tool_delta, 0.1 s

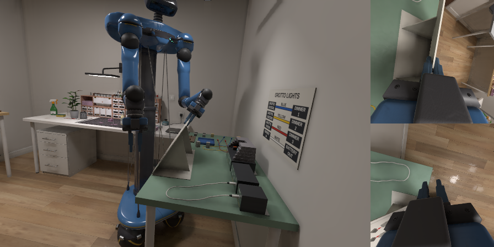R -180 244 631, 11 95 -31, -96 3 -28, 22. L 24 185 953, -49 76 -43, -86 -50 10, 7. Base. Camera 422, 2 20 98, 100 -8 0

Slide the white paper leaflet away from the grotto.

R500500500 L500500500500500500533 B500500500
